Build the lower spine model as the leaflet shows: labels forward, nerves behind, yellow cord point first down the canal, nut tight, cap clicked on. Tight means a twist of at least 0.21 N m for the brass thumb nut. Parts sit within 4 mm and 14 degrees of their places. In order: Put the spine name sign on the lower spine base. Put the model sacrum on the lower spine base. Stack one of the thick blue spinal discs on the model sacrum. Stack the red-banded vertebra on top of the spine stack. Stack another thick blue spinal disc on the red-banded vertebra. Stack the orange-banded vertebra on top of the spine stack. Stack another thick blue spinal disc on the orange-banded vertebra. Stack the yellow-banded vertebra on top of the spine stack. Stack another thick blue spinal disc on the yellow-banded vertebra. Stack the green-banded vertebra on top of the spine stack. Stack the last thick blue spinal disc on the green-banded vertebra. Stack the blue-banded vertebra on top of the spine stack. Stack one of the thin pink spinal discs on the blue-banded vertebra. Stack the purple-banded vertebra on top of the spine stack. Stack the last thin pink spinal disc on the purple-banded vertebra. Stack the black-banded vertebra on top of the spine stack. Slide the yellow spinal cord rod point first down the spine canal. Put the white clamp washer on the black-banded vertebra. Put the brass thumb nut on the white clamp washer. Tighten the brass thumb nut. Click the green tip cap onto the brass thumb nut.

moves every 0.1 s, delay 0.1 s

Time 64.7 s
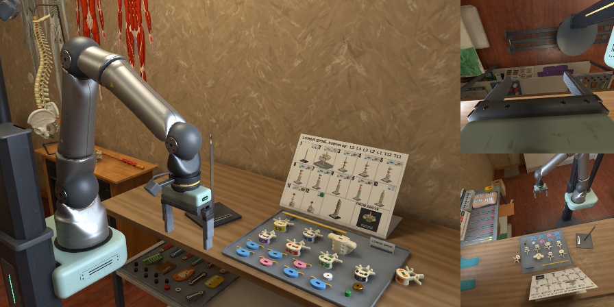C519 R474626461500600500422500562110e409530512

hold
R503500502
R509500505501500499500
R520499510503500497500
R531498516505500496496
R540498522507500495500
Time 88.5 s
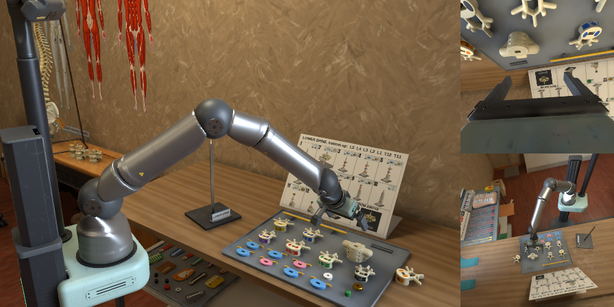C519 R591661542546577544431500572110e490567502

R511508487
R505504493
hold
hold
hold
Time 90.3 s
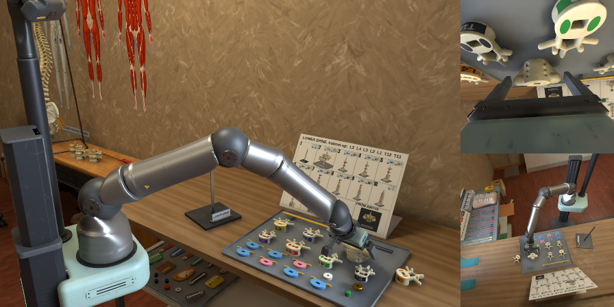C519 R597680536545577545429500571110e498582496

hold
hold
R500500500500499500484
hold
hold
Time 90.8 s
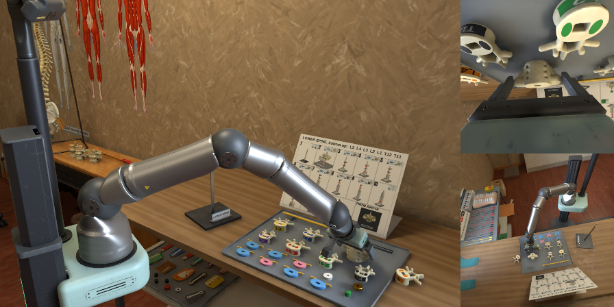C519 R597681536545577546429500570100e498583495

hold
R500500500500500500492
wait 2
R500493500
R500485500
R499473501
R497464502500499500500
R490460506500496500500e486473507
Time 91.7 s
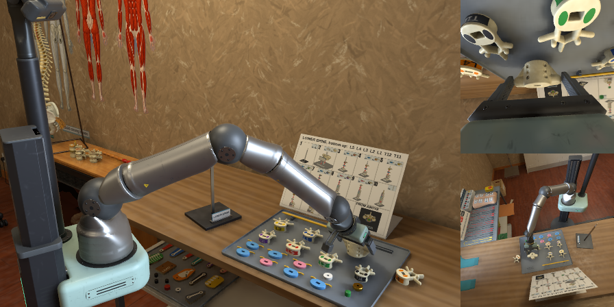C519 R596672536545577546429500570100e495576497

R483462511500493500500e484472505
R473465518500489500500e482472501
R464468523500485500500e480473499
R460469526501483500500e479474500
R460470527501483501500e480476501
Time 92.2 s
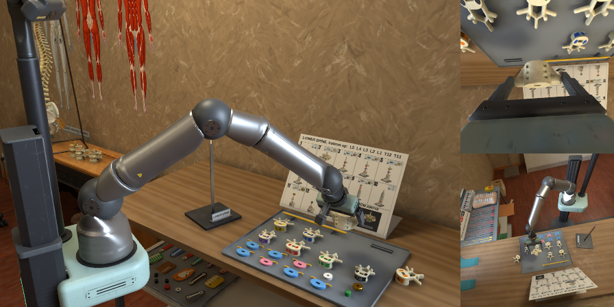C519 R585654544537577552418501557100e487563498

R460470527500483501500
R459470526500483500500
R459470526500483500500
R460470526500483500500
R460471526500483500500
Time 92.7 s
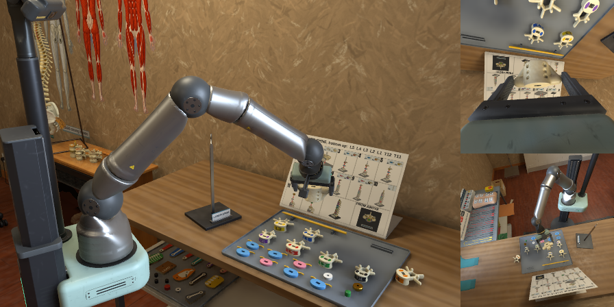C519 R562638558519577561404501529100e475550499

R459470525500482501500
R459470526501482501500
R459470526501483500500
R459470525500483500500
R459470525500483500500
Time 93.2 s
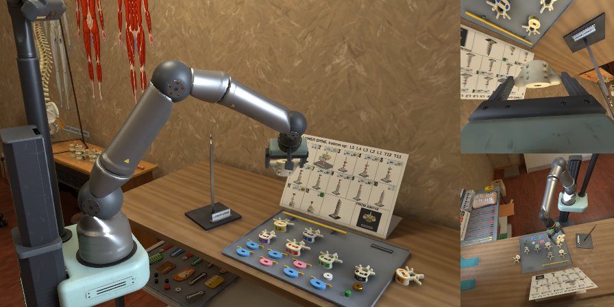C519 R538620573496577564400501493100e461540504

R460470525500483501500
R459469525500483501500
R460470525500483500500
R460471524500483500500
R459473524501484501500
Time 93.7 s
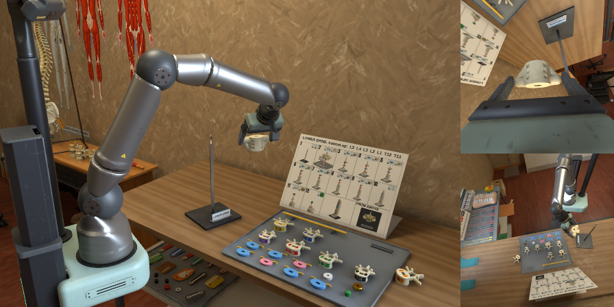C519 R517605586478577560406500465100e454536508

R458475525501486501500
R457481526500489500500
R456488528500491500500
R458495527
R462499524500498500500
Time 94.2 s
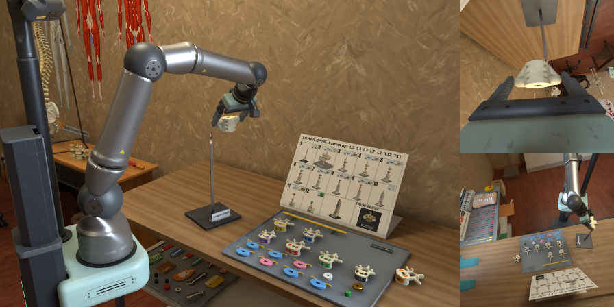C519 R494594600464577553418500443100e446533512

R472501517
R484501511
R493500505
hold
hold
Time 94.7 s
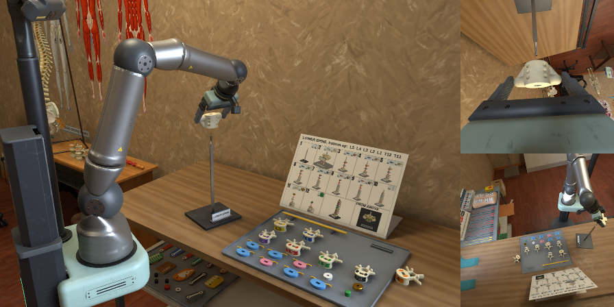C519 R481594609463577552419500442100e440531515

hold
hold
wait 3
R500506500
R500511499
R500513499
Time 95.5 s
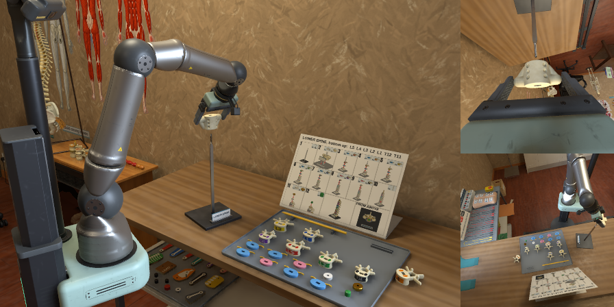C519 R481596608463577552419500442100e440531515

R500511500
R500509500
R501506500
hold
hold
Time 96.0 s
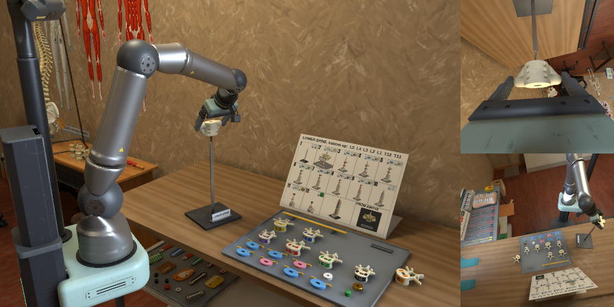C519 R481601608463577552419500442100e442532515

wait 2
R500506500
R500514500
R500524500
R500533500
R500539499
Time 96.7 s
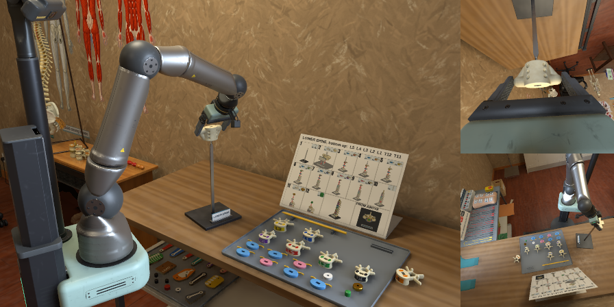C519 R481609608463577552419500442100e446533515

R500541500
R500541500
R500541500
R500541500
R500541500
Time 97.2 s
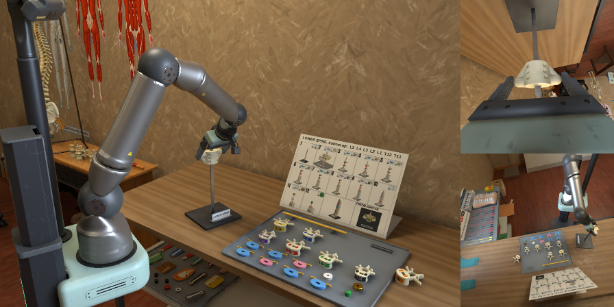C519 R481629608463577552419500442100e455537516

R500541500
R500541500
R500542500
R500542500
R500541500
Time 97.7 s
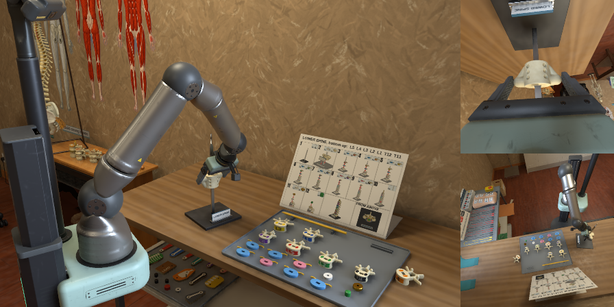C519 R481653608463577552419500442100e470547519

R500540500
R500538500
R500534500
R500524500
R500515500
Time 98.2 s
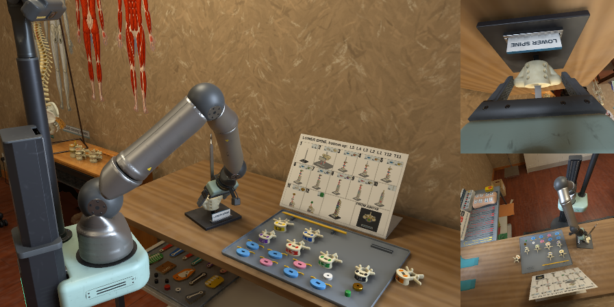C519 R481676608463577552419500442100e485562522

R500507500
hold
hold
R500501499500500501510
hold
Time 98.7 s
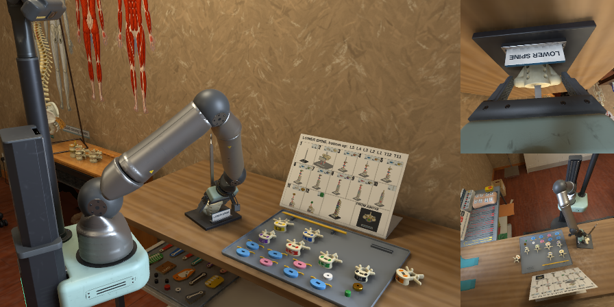C519 R481678608462576552419500442100e486564522

hold
hold
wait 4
R500499500
hold
hold
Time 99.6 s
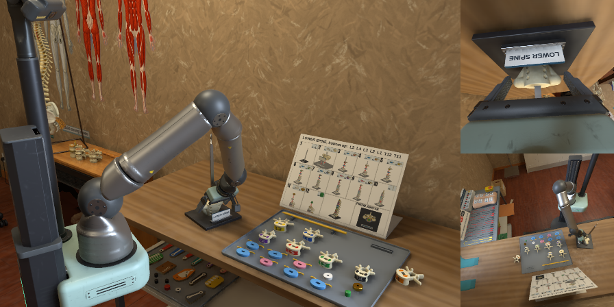C519 R481678608462576552419500442110e486564522

hold
R503496496
R507492490
R513486482
R518481475500501500500e488483482
R520479469500504500500e485481478
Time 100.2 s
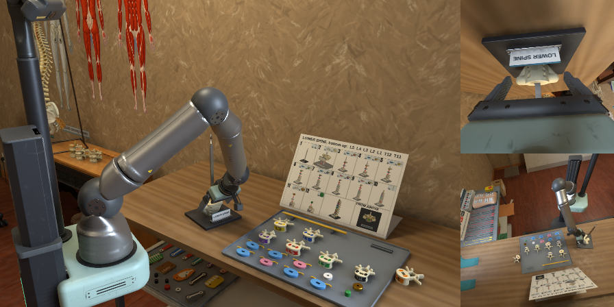C519 R484675604462576552419500442110e485561518

R519482467500507500493e485482475
R517489470500512500500
R513495473499516500489
R510498475499518500500
R509499475500518500495
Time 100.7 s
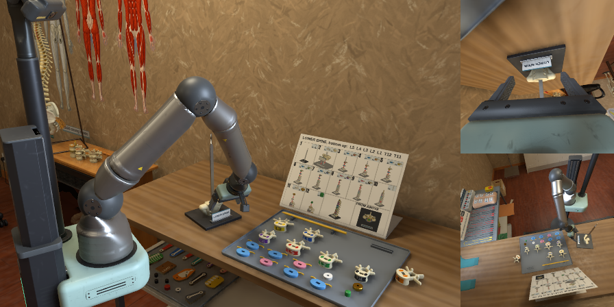C519 R494667587473577558409500458097e477552505

R510499475500518500500
R510499476499518500495
R509500476499518500500
R509500475499518500495
R510499474500518500500
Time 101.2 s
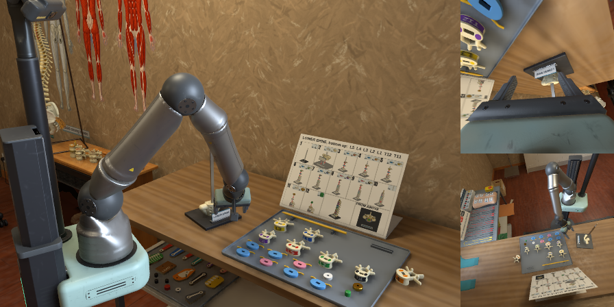C519 R499667574494577563400500492087e471549492

R509499475500518500494
R509500474499518500500
R510500475499518500495
R510499474500518500500
R509499473500518500495
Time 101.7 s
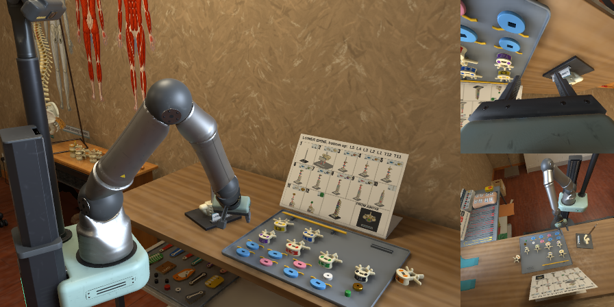C519 R504666559516578560404500526071e465550475

R509499474499518500500
R509499475499518500497e491523459
R507500480500515500500e493521466
R505500485500510500500e495513480
R503500494500505500500e497505492
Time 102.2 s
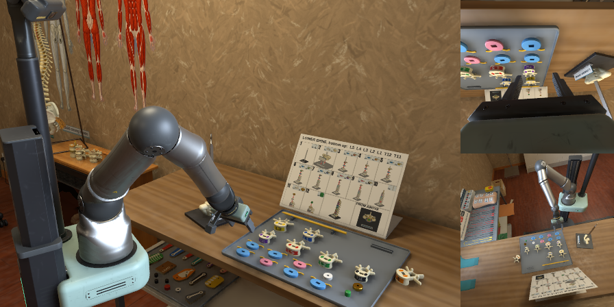C519 R509666545536579551418500558063e460561452

Re499502497
hold
R500500500
hold
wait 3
R500506500
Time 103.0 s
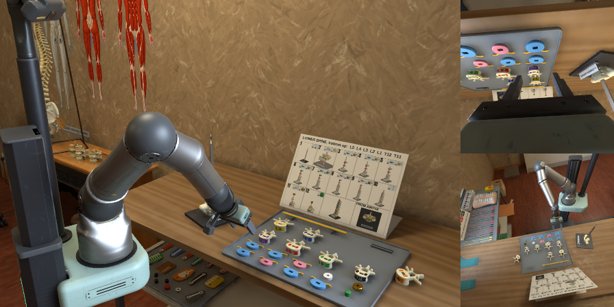C519 R509666544537579550420500560063e459562451

R500513500
R500522500500499500500
R500529500e521541483
R500532500e520546483
R500530500e517542487
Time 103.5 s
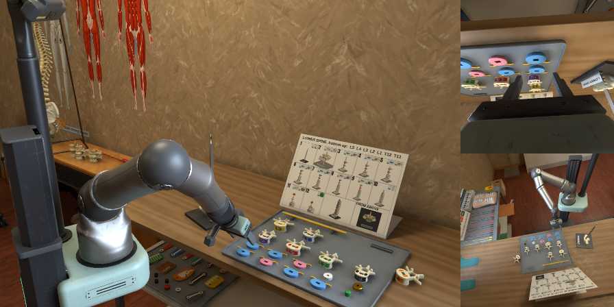C519 R510677544537579550419500559063e466574445

R499523500e511531491
R499516500e507520495
R500508500e503510497
hold
hold
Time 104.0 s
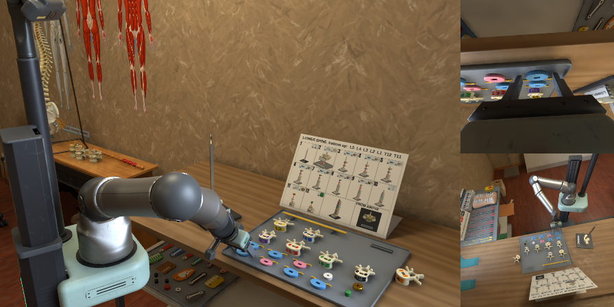C519 R509686544537579550420500559063e472590441

hold
R499500500500500500477
hold
R500500500
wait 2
R500500500500500500493
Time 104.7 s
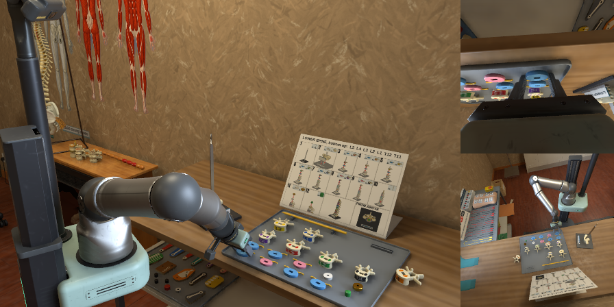C519 R509686544537579550420500559045e472590441

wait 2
R500494500
R500486500
R500476501
R499467503500498500500e484453517
R496462507499494500500e478440528
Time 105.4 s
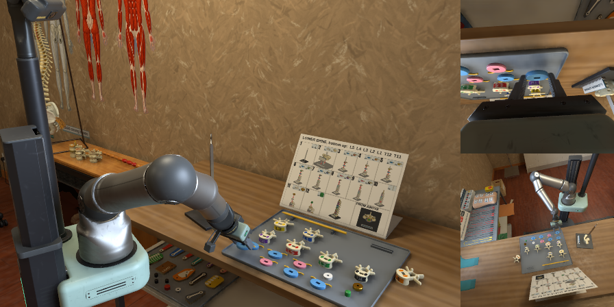C519 R509676544536579550419500559045e467575446

R495461511500490500500e474432543
R494466515500488500500e473432557
R494472516500488500500e473437570
R494473517501488500500
R492469518501486500500
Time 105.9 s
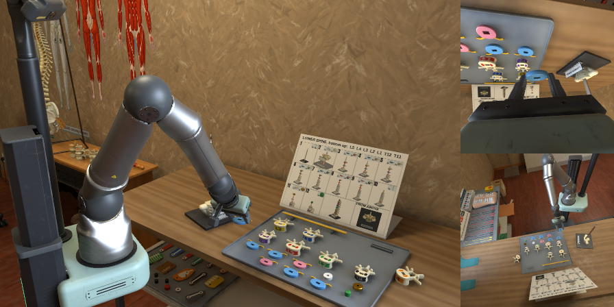C519 R506659551526579556409501542045e456546470

R491465520500483500500
R490464522500482500500
R489465522500482500500
R490465520500482501500
R490464521500482501500
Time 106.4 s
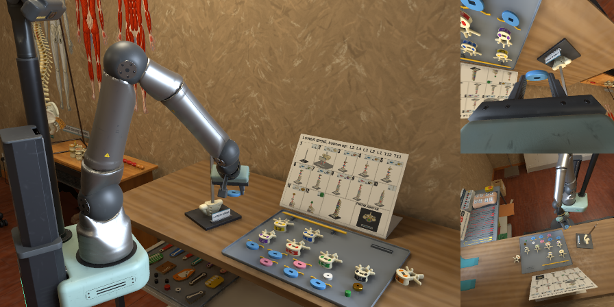C519 R500638564505579561400500508045e437530498

R490464520500483500500
R489465521501483500500
R490465521501482500500
R491464520501482500500
R490464520500482501500
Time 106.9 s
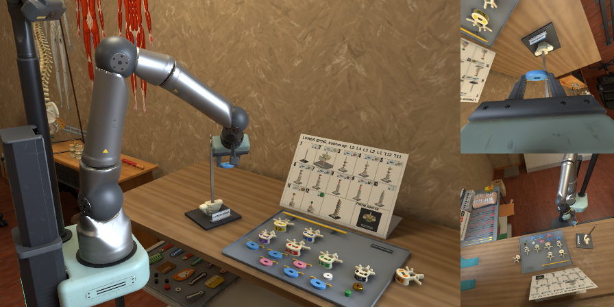C519 R495618575485579560403501475045e432529504

R490465521500482501500
R489466525501483500500
R487468530501484500500
R484474537500486500500
R484483542500490500500
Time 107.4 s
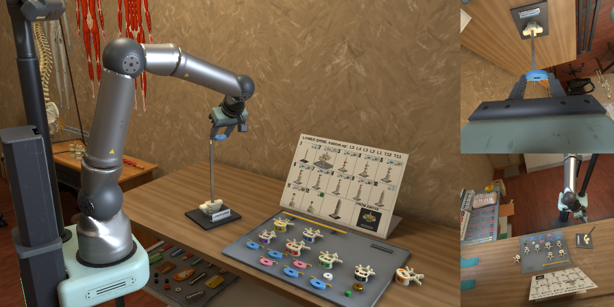C519 R488600590467579551416500446045e439530505

R484493542501495500500
R486499537
R490501527
R495501516500500500500
R498501507
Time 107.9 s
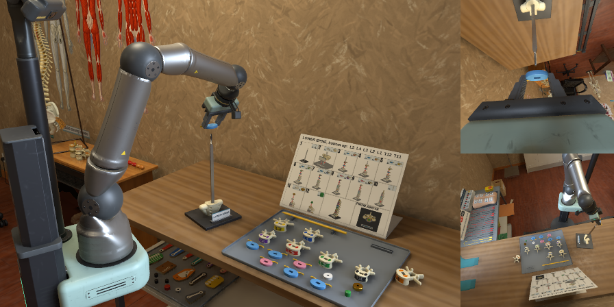C519 R481599607464579550419500442045e446533509

hold
hold
hold
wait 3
R500506499
R500511499
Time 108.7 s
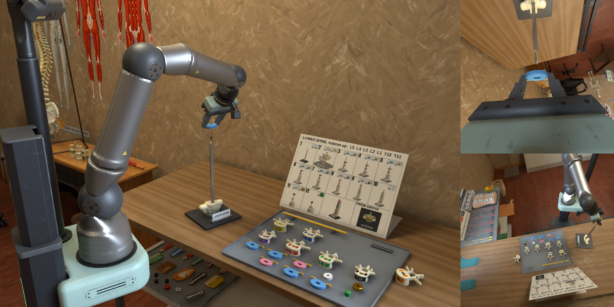C519 R481600608464579550419500442045e447533509

R500512500
R500512500
R500510500
R500506500
R500503500
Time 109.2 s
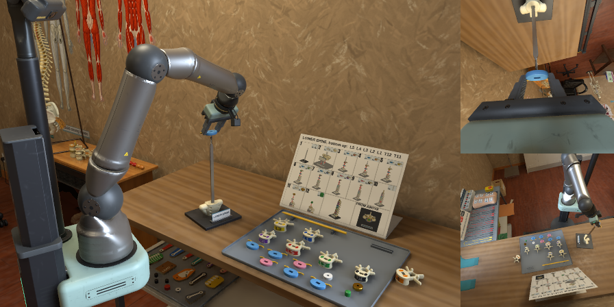C519 R481605608464579550419500442045e449534509

hold
hold
hold
R500507500
R500515500
R500527500e515507497
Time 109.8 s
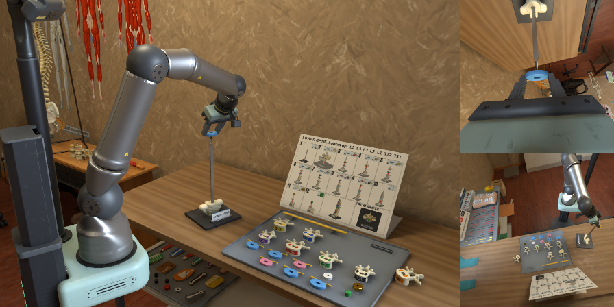C519 R481607608464579550419500442045e449534509

R500538500e521510498
R501544500
R500545500
R500545499
R500545500
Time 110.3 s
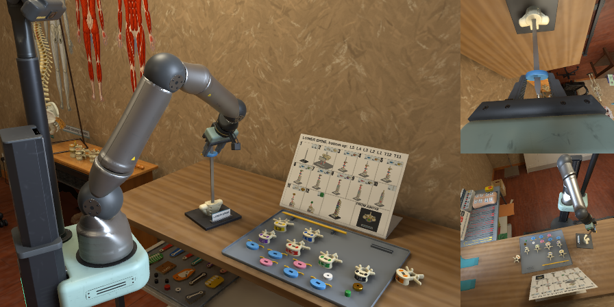C519 R481628608464579550419500442045e461540509

R500545500
R500545500
R500545500
R500545500
R500542500
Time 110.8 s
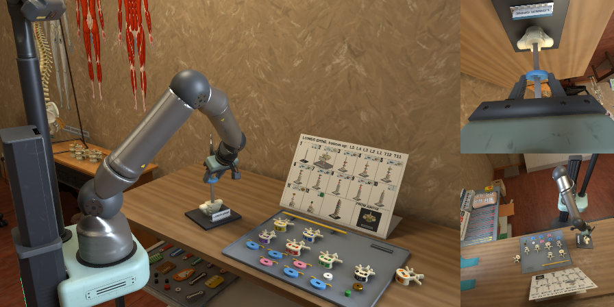C519 R481653608464579550419500442045e475551512

R500538500
R500529499
R500519499
R500509500
hold
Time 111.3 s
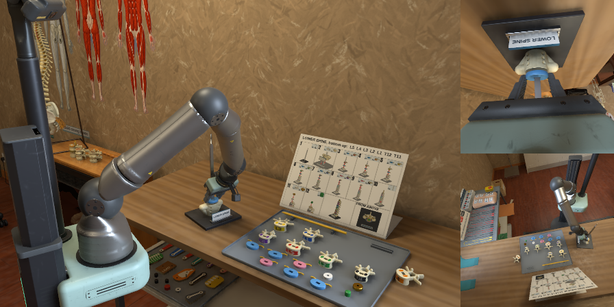C519 R481671607464579550419500442045e486562515

hold
R500500500500500500518
hold
hold
hold
